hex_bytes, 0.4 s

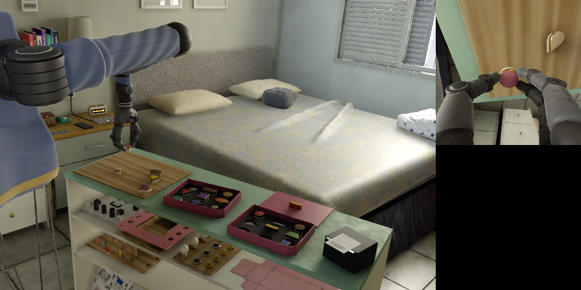R -382 709 1865, 1 100 1, -70 1 -71, 32, tips 0 -29 176, 15 25 178, -15 26 178. Base. Camera 798, 2 35 94, 100 -5 0

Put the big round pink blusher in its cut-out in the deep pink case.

D767CD7F18527F038CE408008008008007F17FD800800800800800800
